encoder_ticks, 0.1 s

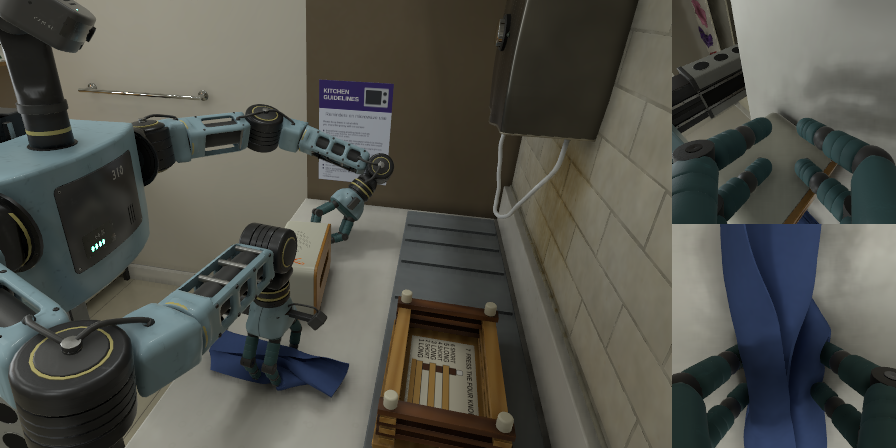R joints 83 32 -90 110 -97 89 1, 412 -67 20, 0 0 -100, -23 -97 0, 43, tips 19 -29 131, 19 30 131, -19 30 131, -19 -33 131. L joints 94 52 -115 60 -41 109 18, 425 327 57, -59 -50 -63, 73 0 -68, 18, tips 19 17 131, 19 -17 131, -19 -18 132, -19 17 131. Torso joints 694. Base. Camera 576 -615 563, -11 89 -45, 99 13 2
2990,2414,1029,3294,943,3057,2054,43,19,-29,131,19,30,131,-19,30,131,-19,-33,131,3117,2638,738,2729,1586,3287,2251,18,19,17,131,19,-17,131,-19,-18,132,-19,17,131,694,0,0,2048

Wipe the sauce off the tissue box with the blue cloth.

2990,2414,1029,3295,943,3057,2054,33,19,-23,131,19,25,131,-19,25,131,-19,-28,131,3117,2638,738,2729,1586,3287,2251,18,19,17,131,19,-17,131,-19,-17,132,-19,17,131,694,0,0,2048
